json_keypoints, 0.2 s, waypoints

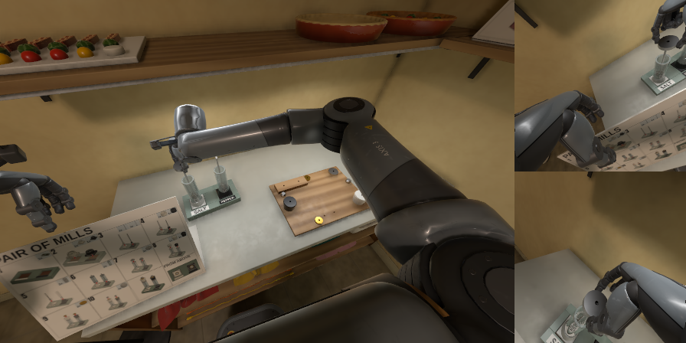R 612 114 264, -7 15 -99, 93 36 -2, 28, tips 17 14 123, 26 72 125, 6 45 63, -14 42 57. L 434 356 337, -34 -9 -94, -90 -26 35, 59, tips 17 -9 124, 27 -85 125, 6 -85 125, -16 -85 121. Base. Head -16 47. Camera 127 -22 683, 66 -19 -73, -28 -96 0
{"right": {"points": [620.9, 96.6, 382.4, 589.6, 105.6, 264.4, 634.3, 122.8, 263.6], "thumb": [16.9, 14.4, 123.2], "index": [25.8, 72.4, 125.3], "middle": [5.6, 45.1, 63.1], "ring": [-13.5, 42.3, 56.6]}, "left": {"points": [474.1, 366.4, 449.1, 397.8, 345.7, 350.4, 469.4, 366.4, 322.8], "thumb": [16.6, -8.8, 123.9], "index": [27.0, -84.5, 124.8], "middle": [5.6, -84.9, 124.7], "ring": [-16.0, -85.0, 120.7]}, "base": [0.0, 0.0, 0.000], "head": [-0.280, 0.820]}

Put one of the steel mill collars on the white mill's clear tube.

{"right": {"points": [620.8, 95.7, 377.2, 596.6, 107.6, 259.1, 627.2, 119.3, 258.5], "thumb": [18.8, 25.6, 121.7], "index": [24.9, 61.3, 123.0], "middle": [5.6, 45.1, 63.0], "ring": [-13.4, 42.4, 56.6]}, "left": {"points": [473.9, 366.2, 449.2, 397.5, 345.5, 350.6, 469.4, 366.3, 322.8], "thumb": [16.7, -8.5, 123.8], "index": [27.1, -84.7, 124.8], "middle": [5.6, -85.1, 124.7], "ring": [-16.1, -85.2, 120.7]}, "base": [0.1, 0.0, 0.000]}
